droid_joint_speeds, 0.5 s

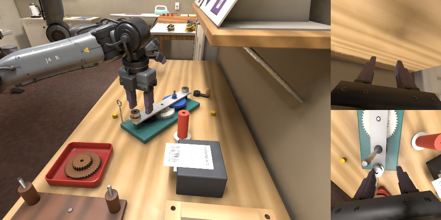R joints 12 6 -35 98 48 -108 101, 440 -112 116, 1 4 -100, 92 -40 0, 50. L joints -14 2 26 108 -25 -53 15, 451 421 95, 63 13 -77, -21 98 0, 47. Torso joints 786. Base. Camera 559 -579 409, -8 84 -54, 100 9 0

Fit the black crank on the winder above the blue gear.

[0.18, -0.24, 0.31, -0.30, -0.57, 0.03, -1.07, 0.46, 0.00, 0.00, 0.00, 0.00, 0.00, 0.00, 0.00, 0.50, 0.000, 0.000, 0.000, 0.000]
